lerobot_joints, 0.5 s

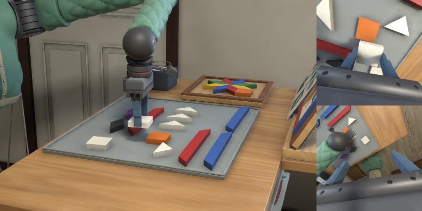R joints 120 30 -91 87 -65 104 -120, 774 -80 449, 0 0 -100, 0 -100 0, 110. L joints 108 28 -114 95 104 -75 88, 815 58 81, 0 2 -100, 44 -90 -2, 56. Torso joints 531. Camera 1659 -901 508, -60 74 -29, 77 63 0
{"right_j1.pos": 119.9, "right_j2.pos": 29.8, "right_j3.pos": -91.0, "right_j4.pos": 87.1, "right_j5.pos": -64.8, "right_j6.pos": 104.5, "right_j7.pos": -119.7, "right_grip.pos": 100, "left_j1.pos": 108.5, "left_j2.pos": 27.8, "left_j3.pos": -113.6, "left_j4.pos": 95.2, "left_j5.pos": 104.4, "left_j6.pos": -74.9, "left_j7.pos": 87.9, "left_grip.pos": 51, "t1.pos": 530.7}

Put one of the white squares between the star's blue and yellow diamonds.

{"right_j1.pos": 119.9, "right_j2.pos": 29.7, "right_j3.pos": -91.0, "right_j4.pos": 87.0, "right_j5.pos": -64.7, "right_j6.pos": 104.6, "right_j7.pos": -119.7, "right_grip.pos": 100, "left_j1.pos": 111.4, "left_j2.pos": 39.4, "left_j3.pos": -116.7, "left_j4.pos": 102.5, "left_j5.pos": 102.5, "left_j6.pos": -77.1, "left_j7.pos": 82.1, "left_grip.pos": 44, "t1.pos": 529.4}
